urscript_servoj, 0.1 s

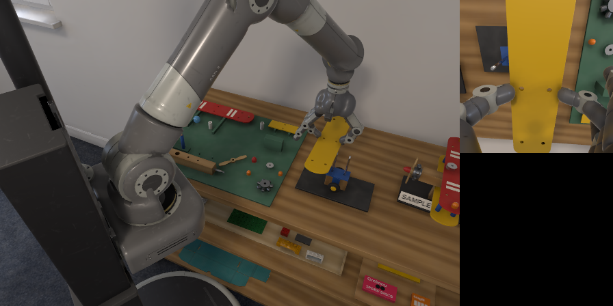R joints -2 37 0 94 -20 57 -128, 655 5 946, 3 -6 -100, -47 88 -6, 56, tips 0 -41 164, 30 99 175, 0 39 164, -30 95 177. Torso joints 772. Base. Camera -50 -518 1636, 40 63 -67, 84 -55 -2
servoj([-0.0295, 0.6379, 0.0086, 1.6339, -0.3485, 0.9889, -2.2342])
rq_move(161)
set_thumb([0.000, -0.041, 0.164])
set_index([0.030, 0.099, 0.175])
set_middle([0.000, 0.039, 0.164])
set_ring([-0.030, 0.095, 0.177])
set_torso([0.772])
set_base([0.000, 0.000, 0.0000])

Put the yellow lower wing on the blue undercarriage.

servoj([-0.0150, 0.6447, 0.0077, 1.6182, -0.3490, 0.9927, -2.2844])
rq_move(186)
set_thumb([0.000, -0.033, 0.161])
set_middle([0.000, 0.027, 0.161])
